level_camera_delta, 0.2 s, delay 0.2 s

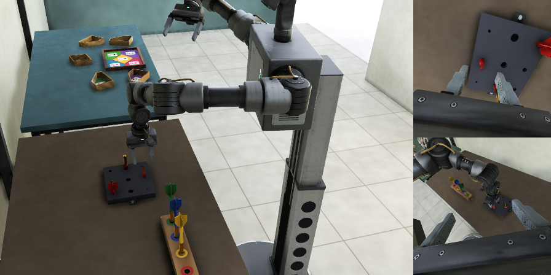R -89 542 1551, -32 61 -73, -91 1 41, 110. L -226 969 1348, 0 100 0, -96 0 -28, 53. Base. Camera 1077, 1 54 84, 100 -2 0

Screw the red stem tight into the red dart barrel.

R500500500 L501528500500500500474 B500500500
